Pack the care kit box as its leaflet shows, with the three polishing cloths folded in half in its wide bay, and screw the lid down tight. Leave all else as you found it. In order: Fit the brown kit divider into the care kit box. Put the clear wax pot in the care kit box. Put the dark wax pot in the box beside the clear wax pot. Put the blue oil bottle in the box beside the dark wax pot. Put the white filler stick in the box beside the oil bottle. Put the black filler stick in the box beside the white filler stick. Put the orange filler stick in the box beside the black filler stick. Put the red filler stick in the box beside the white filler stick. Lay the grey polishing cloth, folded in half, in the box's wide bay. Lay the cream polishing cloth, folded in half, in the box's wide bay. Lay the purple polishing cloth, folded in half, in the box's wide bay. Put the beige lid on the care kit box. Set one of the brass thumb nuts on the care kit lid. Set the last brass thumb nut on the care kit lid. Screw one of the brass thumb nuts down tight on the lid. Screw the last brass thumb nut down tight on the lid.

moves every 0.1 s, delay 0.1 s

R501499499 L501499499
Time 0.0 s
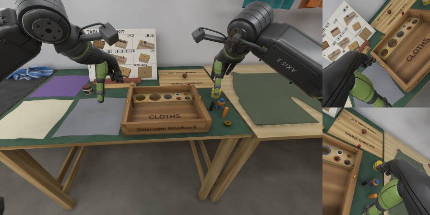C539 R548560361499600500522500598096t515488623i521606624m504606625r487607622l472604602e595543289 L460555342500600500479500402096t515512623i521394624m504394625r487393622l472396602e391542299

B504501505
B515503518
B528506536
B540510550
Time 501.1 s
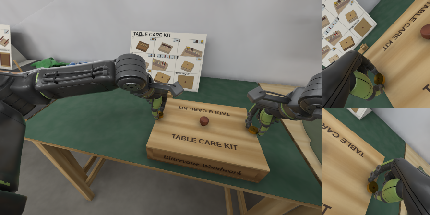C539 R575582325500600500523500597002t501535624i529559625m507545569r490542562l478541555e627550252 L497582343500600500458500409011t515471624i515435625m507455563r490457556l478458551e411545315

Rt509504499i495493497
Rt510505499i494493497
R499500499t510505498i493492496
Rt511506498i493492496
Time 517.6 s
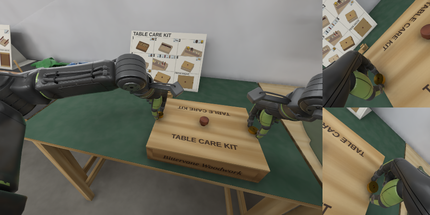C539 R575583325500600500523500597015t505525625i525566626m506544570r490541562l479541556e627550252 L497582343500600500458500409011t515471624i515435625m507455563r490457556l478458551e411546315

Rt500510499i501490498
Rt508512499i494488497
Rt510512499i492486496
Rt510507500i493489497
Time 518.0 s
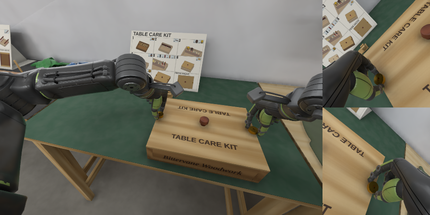C539 R575583325500600500523500597002t501535625i530559626m506544570r490541562l479541556e627550252 L497582343500600500458500409011t515471624i515435625m507455563r490457556l478458551e411546315

Rt511506500i494490497
Rt512506499i494490496
Rt512507498i493489495
Rt512508497i492489495
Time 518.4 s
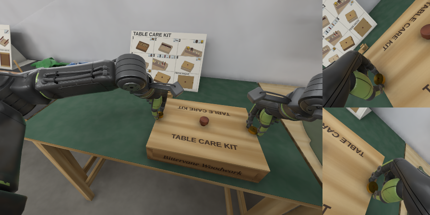C539 R575582325500600500523500597005t504533625i527561626m506544570r490541562l479541556e627550252 L497582343500600500458500409011t515471624i515435625m507455563r490457556l478458551e411545315

Rt513509497i493489495
Ri494488496
Rt512511497
Rt512511497
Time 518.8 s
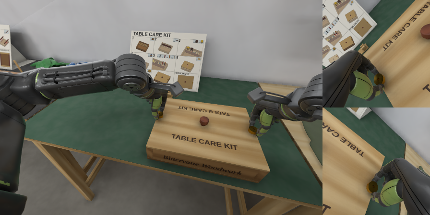C539 R575583325500600500523500597008t508531624i518563626m506544570r490541562l479541556e627550252 L497582343500600500458500409011t515471624i515435625m507455563r490457556l478458551e411545315

R498499499t508496500i498502500
Rt508493500i498505500
Rt505494500i499506500
Rt497497500i504503500
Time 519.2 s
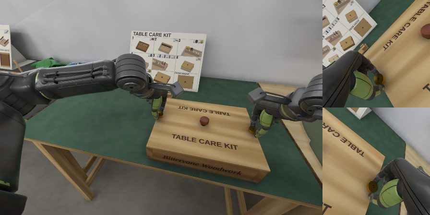C539 R575583325500600500523500597015t515525624i515566626m506544570r490541562l479541556e627550252 L497582343500600500458500409011t515471624i515435625m507455563r490457556l478458551e411546315

Rt488502500i511499500
Rt484506500i515494500
Rt487509500i512492500
Rt496510500i505491499
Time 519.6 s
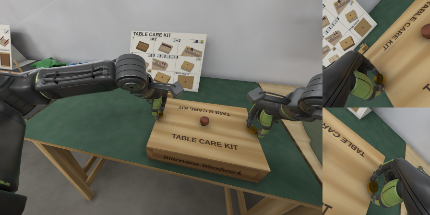C539 R575583325500600500523500597013t502527625i528564626m506544570r490541562l479541556e627550252 L497582343500600500458500409011t515471624i515435625m507455563r490457556l478458551e411546315

Rt505512500i497489498
Rt510513499i493487496
Rt511507500i493489497
Ri494490497
